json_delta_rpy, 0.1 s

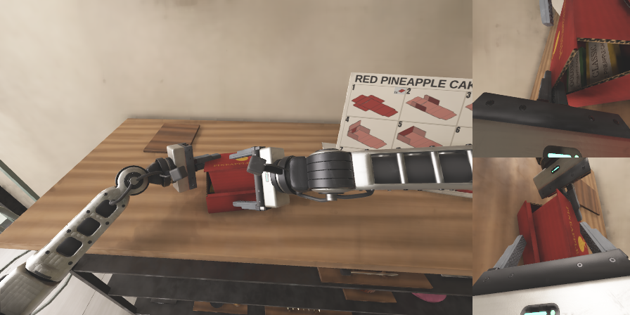R 432 -2 949, 47 68 -57, 72 8 69, 100. L 522 57 938, 57 -80 -18, -36 -4 -93, 2. Base. Head 0 39. Camera 126 0 1264, 78 0 -63, 0 -100 0

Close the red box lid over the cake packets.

{"right": {"position": {"x": -1.0, "y": 0.2, "z": -1.1}, "rotation": {"roll": 0.0, "pitch": 0.2, "yaw": 0.1}}, "left": {"position": {"x": -3.5, "y": -0.3, "z": 0.1}, "rotation": {"roll": 0.1, "pitch": -0.1, "yaw": -0.1}, "grip": 0.00}}
